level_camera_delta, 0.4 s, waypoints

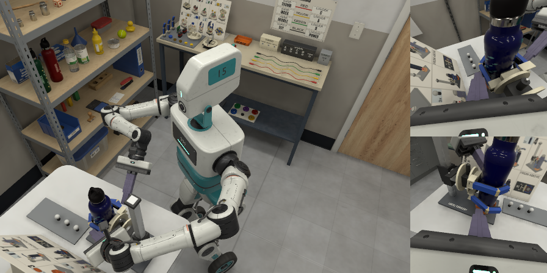R -267 1038 646, -20 60 -77, -97 0 25, 0. L -343 1013 497, -57 60 56, 70 0 71, 0. Base. Camera 1134, 3 72 70, 100 -4 0

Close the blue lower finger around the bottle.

R474499484500499500500 L500500502501500500500 B500500500
